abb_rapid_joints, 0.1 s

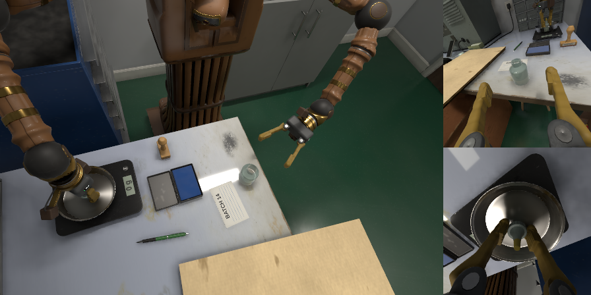R joints 106 60 47 81 -77 -62 -118, 480 -467 57, 0 0 -100, -73 -68 0, 31. L joints 88 38 48 89 56 -33 23, 528 75 86, 33 -91 -24, -94 -34 0, 100. Torso joints 357. Camera 758 -288 733, -39 28 -88, 35 93 14
T_ROB_R: MoveAbsJ [105.9,60.4,47.0,81.4,-76.6,-62.0,-118.0], vmax, fine, tool0;
T_ROB_R: g_MoveTo 31.0;
T_ROB_L: MoveAbsJ [88.1,38.1,48.5,89.3,55.5,-32.9,23.5], vmax, fine, tool0;
T_ROB_L: g_MoveTo 100.0;
Set_torso [356.5];

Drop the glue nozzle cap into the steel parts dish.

T_ROB_R: MoveAbsJ [105.3,60.4,46.7,81.4,-76.8,-61.0,-117.9], vmax, fine, tool0;
T_ROB_R: g_MoveTo 20.1;
